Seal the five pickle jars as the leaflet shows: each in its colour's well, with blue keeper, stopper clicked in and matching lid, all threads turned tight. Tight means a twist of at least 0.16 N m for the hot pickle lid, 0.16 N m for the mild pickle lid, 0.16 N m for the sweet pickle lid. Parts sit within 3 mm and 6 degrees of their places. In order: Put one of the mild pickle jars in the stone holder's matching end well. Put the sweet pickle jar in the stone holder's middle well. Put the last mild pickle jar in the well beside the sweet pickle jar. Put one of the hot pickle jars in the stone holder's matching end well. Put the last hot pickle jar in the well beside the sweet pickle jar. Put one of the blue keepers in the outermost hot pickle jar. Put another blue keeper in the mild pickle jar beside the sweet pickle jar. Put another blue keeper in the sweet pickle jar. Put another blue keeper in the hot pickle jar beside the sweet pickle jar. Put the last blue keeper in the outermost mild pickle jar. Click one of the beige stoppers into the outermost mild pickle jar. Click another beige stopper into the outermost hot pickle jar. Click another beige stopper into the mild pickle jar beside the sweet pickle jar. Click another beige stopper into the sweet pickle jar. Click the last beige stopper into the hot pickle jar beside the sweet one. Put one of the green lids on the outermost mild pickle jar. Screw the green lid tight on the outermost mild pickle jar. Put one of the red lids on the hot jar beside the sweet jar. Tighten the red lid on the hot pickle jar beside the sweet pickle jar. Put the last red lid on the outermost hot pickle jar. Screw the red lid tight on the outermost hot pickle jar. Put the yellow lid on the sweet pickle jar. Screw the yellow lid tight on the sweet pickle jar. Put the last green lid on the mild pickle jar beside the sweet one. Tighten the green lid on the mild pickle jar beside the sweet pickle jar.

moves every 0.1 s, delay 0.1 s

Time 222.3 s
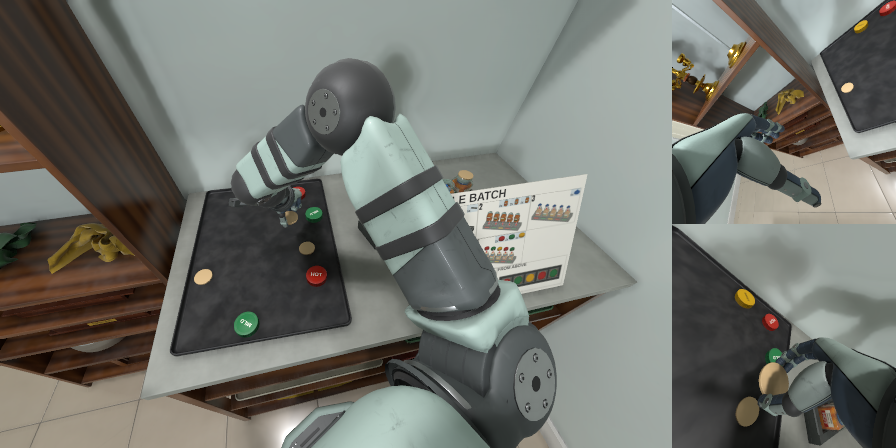C549 R472625372500600500524500597042t513510604i520564606m505565605r492536548e505530316 L405579259500600501563500422081t513510603i518411604m503411605r489410602e406527176 E461549

R540484528500519500500
R543485526501519500500
R545487523501518500500
R548489519500519500500
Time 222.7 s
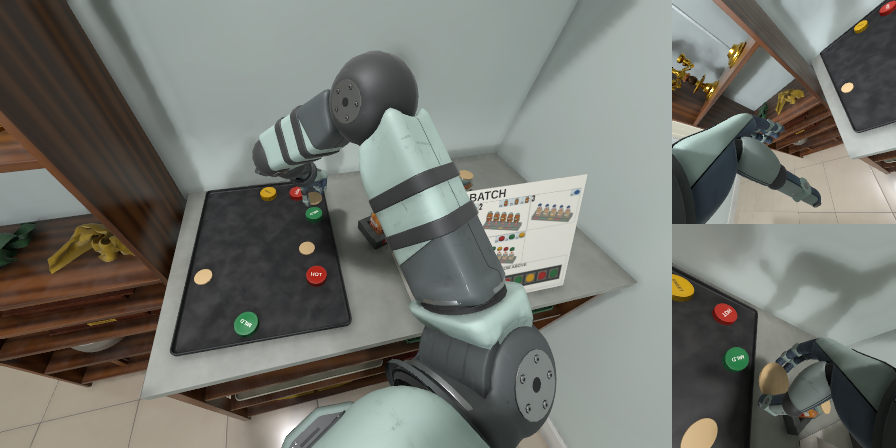C549 R488618384500600500549500587042t513510604i520564606m505565605r492536548e511530320 L405579259500600501563500422081t513510603i518411604m503411605r489410602e406527176 E461549

R549491515500519500500e520503511
R550493512500518500500e520503510
R551495509500518500500e519502509
R552496506500519499500
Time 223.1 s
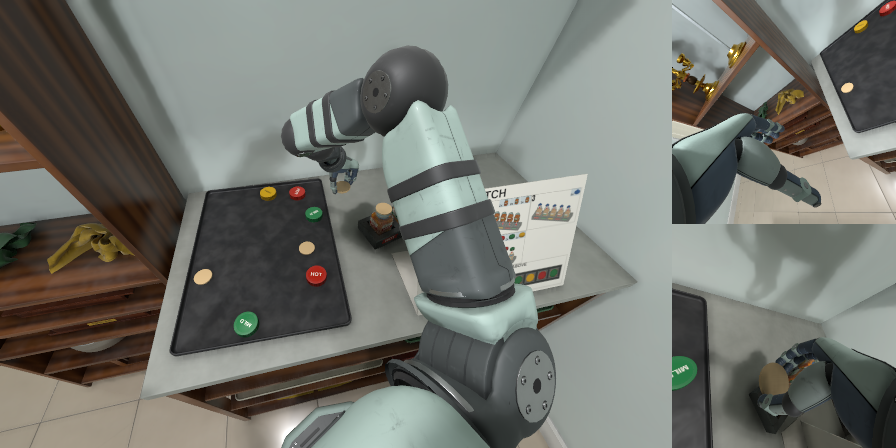C549 R509615390500600500570500571042t513510604i520564606m505565605r492536548e520530323 L405579259500600501563500422081t513510603i518411604m503411605r489410602e406527176 E461549

R552497503500519499500
R552498500500519500500
R552499499501518500500
R552499499500518500500
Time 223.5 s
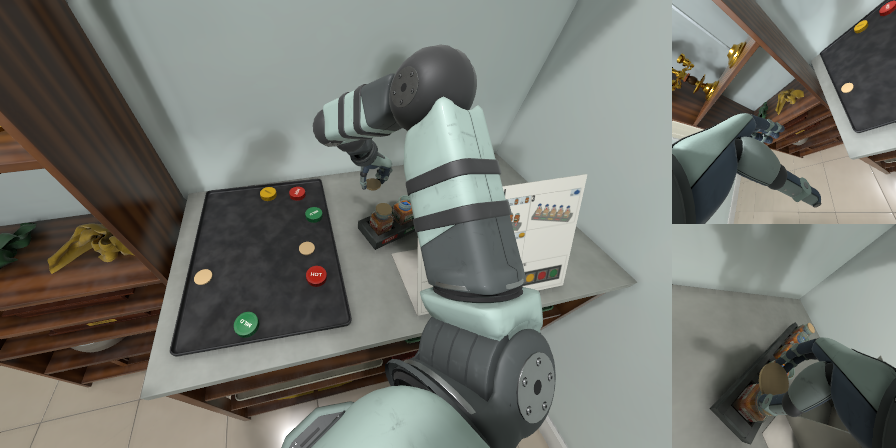C549 R530614391500600500587500549042t513510604i520564606m505565605r492536548e528530326 L405579259500600501563500422081t513510603i518411604m503411605r489410602e405527176 E461549

R551500499500518499500
R546499499500517499500
R537500499500514500500
R527499499500510500500
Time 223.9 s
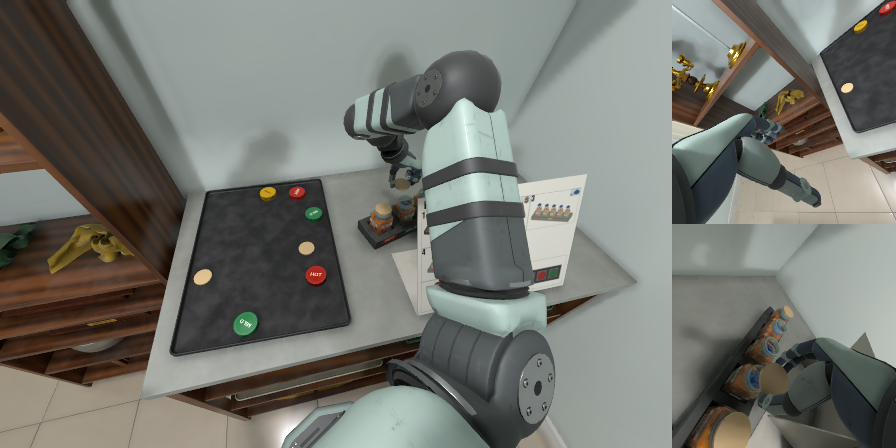C549 R550614391500600500596500526042t513510604i520564606m505565605r492536548e536532328 L405579259500600501563500422081t513510603i518411604m503411605r489410602e405527176 E461549

R516499498500506500500
R507499498
hold
hold
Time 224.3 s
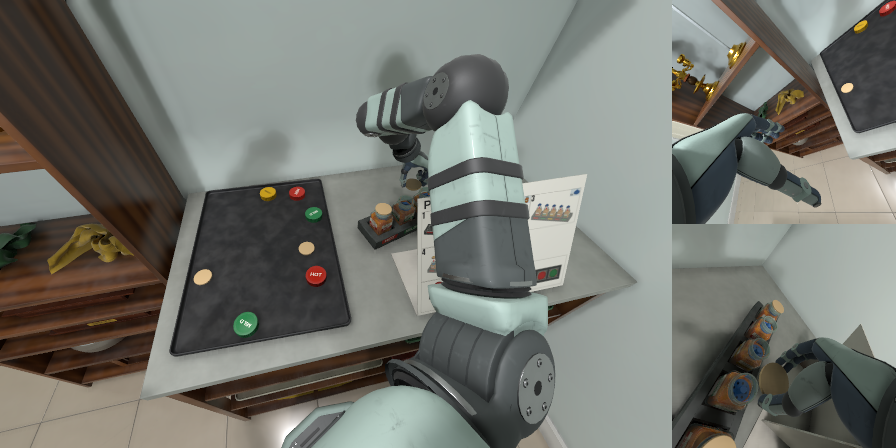C549 R556614391500600500598500519042t513510604i520564606m505565605r492536548e539533329 L405579259500600501563500422081t513510603i518411604m503411605r489410602e405527176 E461549

hold
hold
hold
R499499498
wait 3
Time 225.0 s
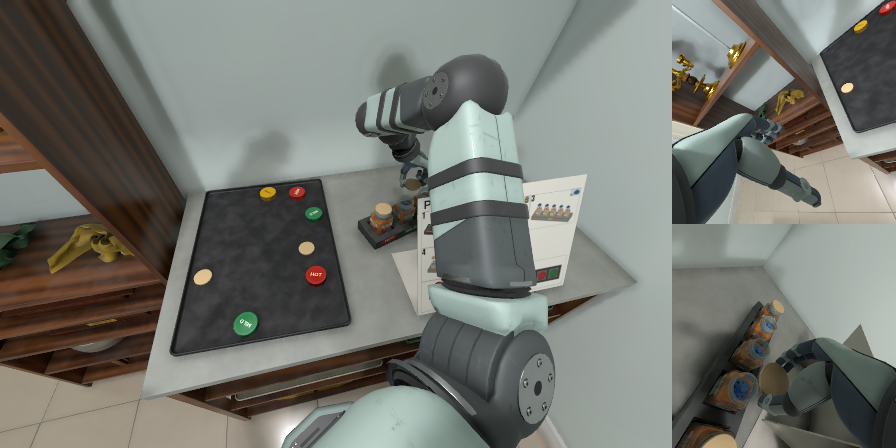C549 R555614391500600500598500519042t513510604i520564606m505565605r492536548e539533329 L405579259500600500563500422081t513510603i518411604m503411605r489410602e405527176 E461549

R499512500
R499523501
R499529501
R499527501
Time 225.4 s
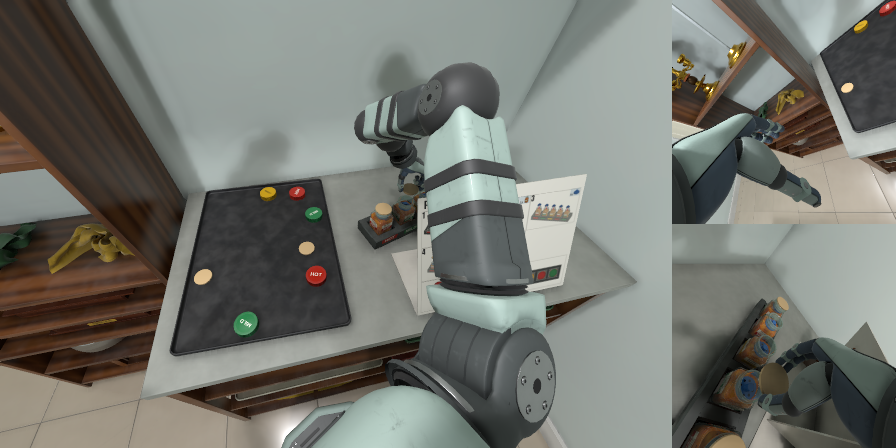C549 R555621391500600500598500519042t513510604i520564606m505565605r492536548e539536331 L405579259500600501563500422081t513510603i518411604m503411605r489410602e405527176 E461549

R500517500
R500506499
hold
R500499498
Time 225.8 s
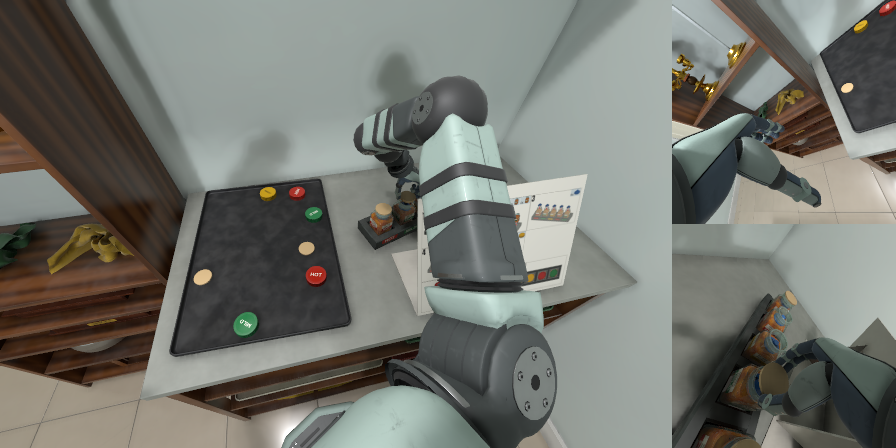C549 R555627392500600500598500519042t513510604i520564606m505565605r492536548e538540333 L405579259500600500563500422081t513510603i518411604m503411605r489410602e405527176 E461549

hold
hold
R500502499
R500505499
R500507499
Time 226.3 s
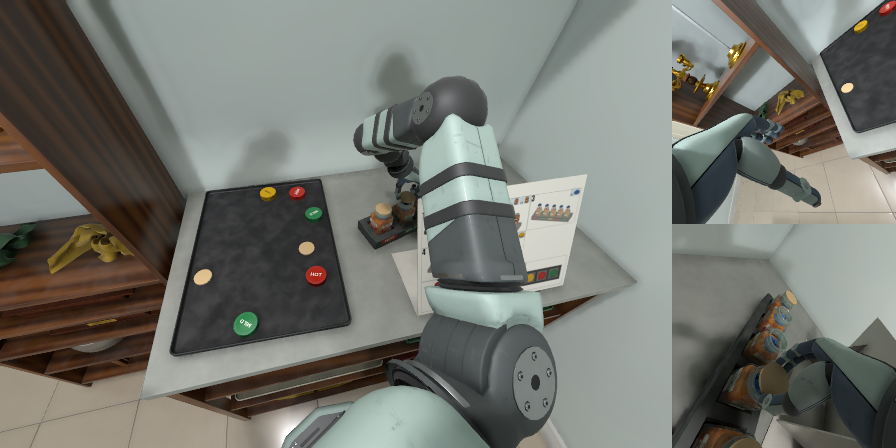C549 R554627391500600500598500519042t513510604i520564606m505565605r492536548e538540333 L405579259500600501563500422081t513510603i518411604m503411605r489410602e405527176 E461549

R501507499
hold
R500501499
hold
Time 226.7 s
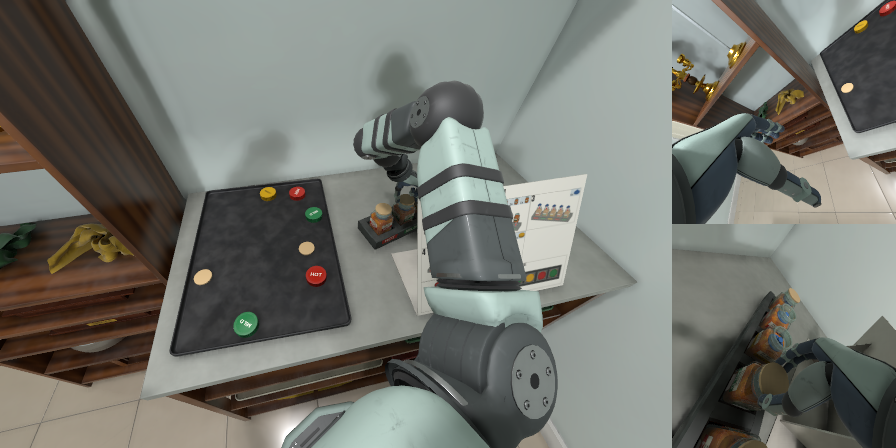C549 R555630392500600500598500519042t513510604i520564606m505565605r492536548e538542334 L405579259500600500563500422081t513510603i518411604m503411605r489410602e405527176 E461549

hold
R500500499t500504500i500498500m500498500
Rt500499500i500499500m500499500
Ri500501500m500501500
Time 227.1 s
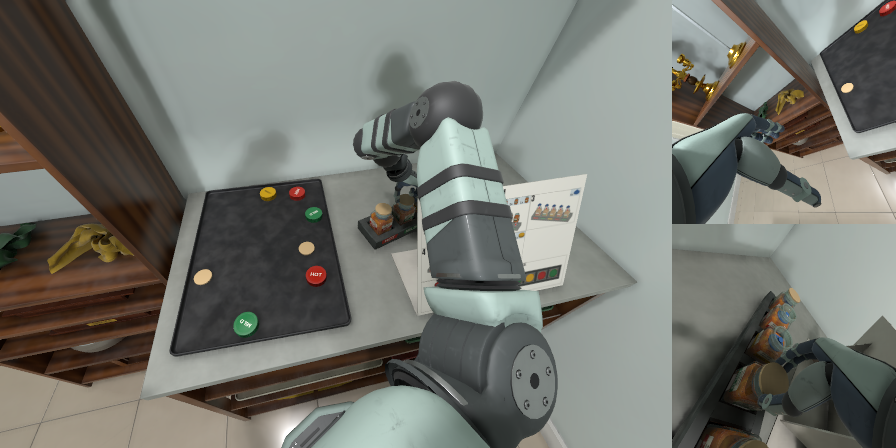C549 R554630392500600500598500519042t513510604i520564606m505565605r492536548e538542334 L405579259500600501563500422081t513510603i518411604m503411605r489410602e405527176 E461549

R501499499t500499500
R500496499i500501500m500501500
R500493498t500499500i500502500m500502500
R499489498t500497500i500503500m500503500
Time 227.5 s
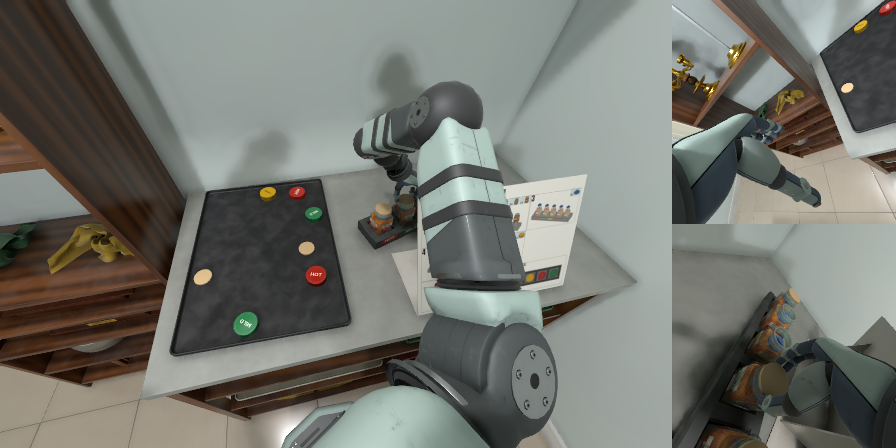C549 R554629392500600500598500519045t513508604i520565606m505566605r492536548e538542334 L405579259500600500563500422081t513510603i518411604m503411605r489410602e405527176 E461549

R498487498t500498500
R499490498t501500500i500504500m500503500r500499503
Rt500501500r500499504
Rr500499505
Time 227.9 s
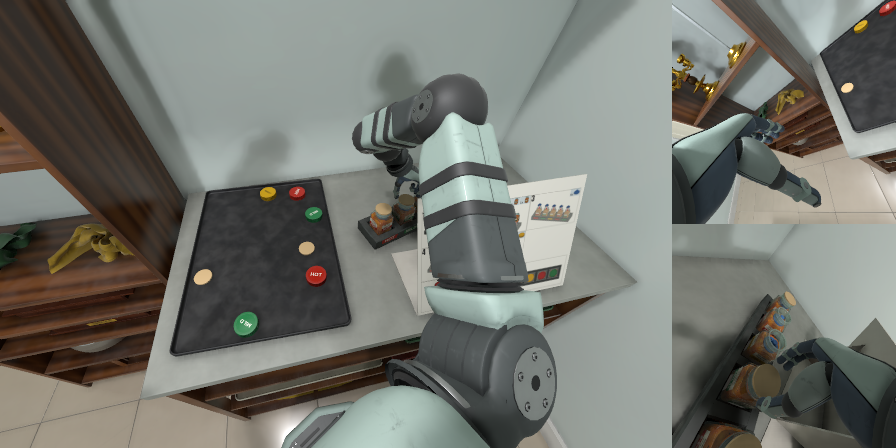C549 R554626391500600500598500519050t513507604i520569606m505569605r492535550e538539333 L405579259500600501563500422081t513510603i518411604m503411605r489410602e405527176 E461549

Rt500501500r500499504
Rt500503500i500499499m500499500r500499503
R500499499t500506500i500495499m500495500
Rt500509500i500492500m500492500r500500501
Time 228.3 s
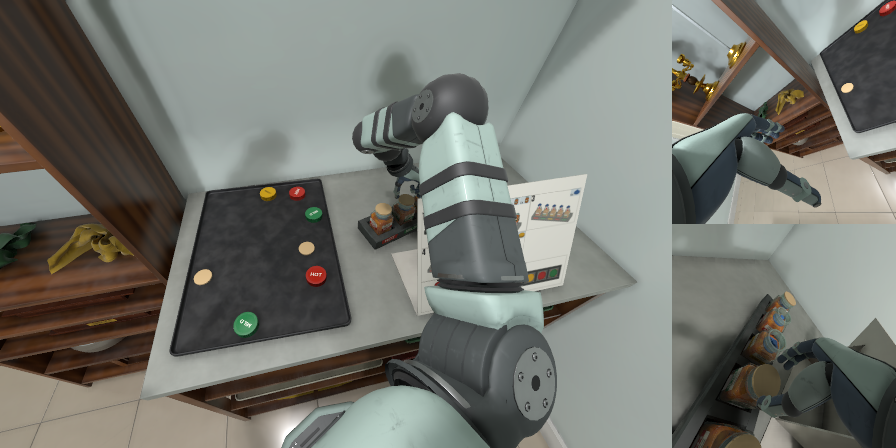C549 R554626391500600500598500519049t513508604i520570605m505570605r492534555e538539333 L405579259500600500563500422081t513510603i518411604m503411605r489410602e405527176 E461549

Rt500511500i500490500m500489500
Rt500511500i500489500m500489500
Rt500502500i500499500m500499500
Rt500508498i499496499m500497499r500500499
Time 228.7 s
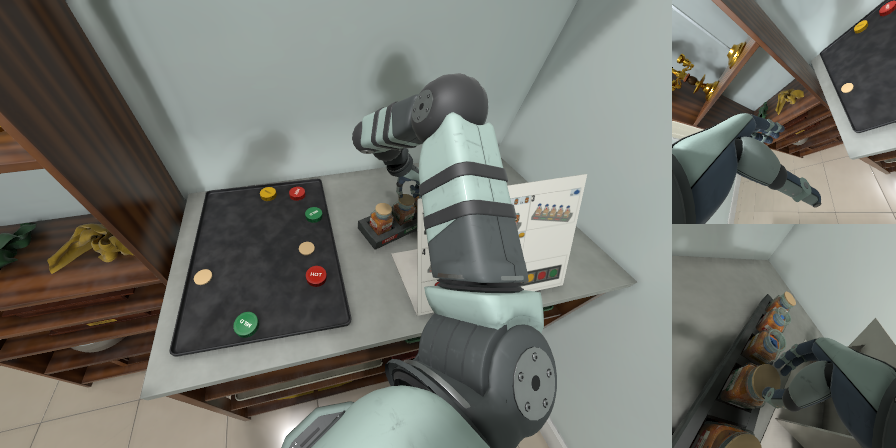C549 R554626391500600500598500519025t513520604i520558605m505558605r492534555e538539333 L405579259500600501563500422081t513510603i518411604m503411605r489410602e405527176 E461549

Rt499500500i500498500m500498500r500500501
Rt500501500i500498500m500499500
Rt500503500i500498500m500498500r500500499
Rt500500501i500500501m500500501r500500499
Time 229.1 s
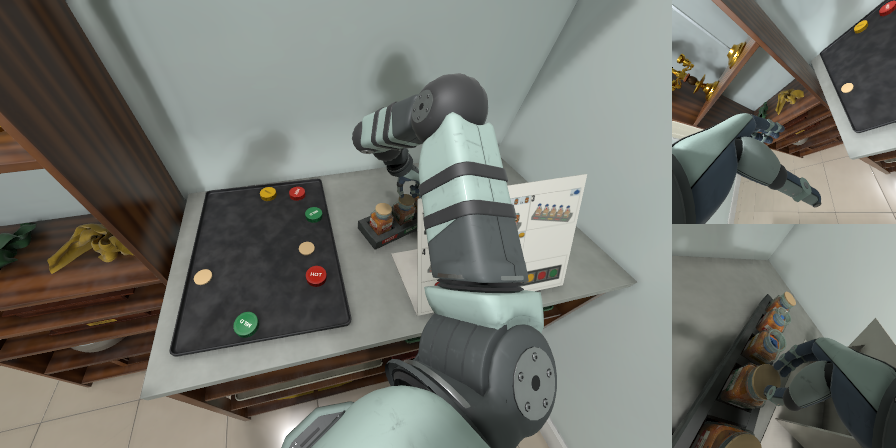C549 R554626391500600500598500519022t513522604i520556605m505557605r492534556e538539333 L405579259500600501563500422081t513510603i518411604m503411605r489410602e405527176 E461549

Rt500501500i499500500m500500501
Rt500507498i499496499m500496499
Rt500501500i500499500m500499500r500500501
R500500499
R500504499
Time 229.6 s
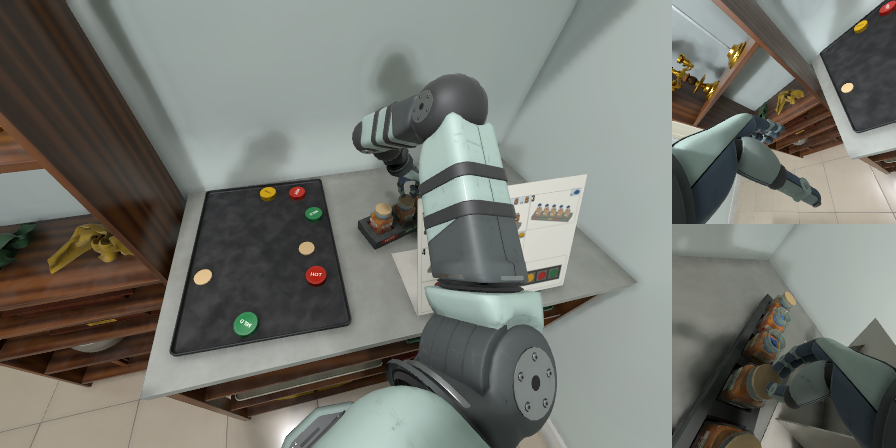C549 R554626391500600500598500519015t513527603i519554605m505554605r492534555e538539333 L405579259500600501563500422081t513510603i518411604m503411605r489410602e405527176 E461549

R500508499
R501510499t500499500
R501510499
R500512498
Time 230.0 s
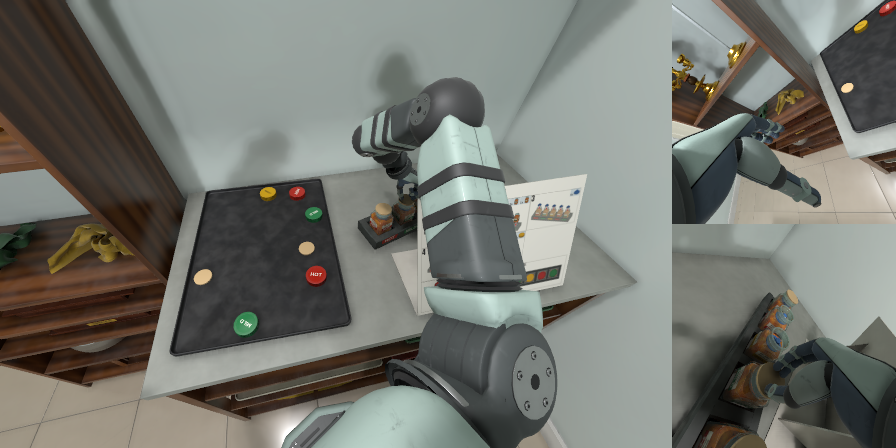C549 R554628392500600500598500519019t512524604i520555605m505555605r492534556e537541334 L405579259500600501563500422081t513510603i518411604m503411605r489410602e405527176 E461549

R500516499
R501516499
R501514499
R501508499
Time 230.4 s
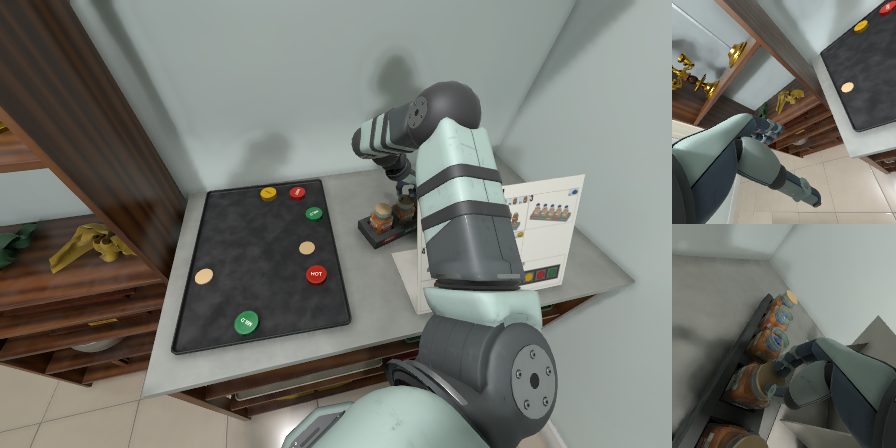C548 R554629393501600502598499519019t512524604i520555605m505555605r492534556e537542336 L405579260500600501563501422081t513510603i518411604m503411605r489410602e405527178 E461549

R501502499
R501497499t501499501
R501492499
R501491498
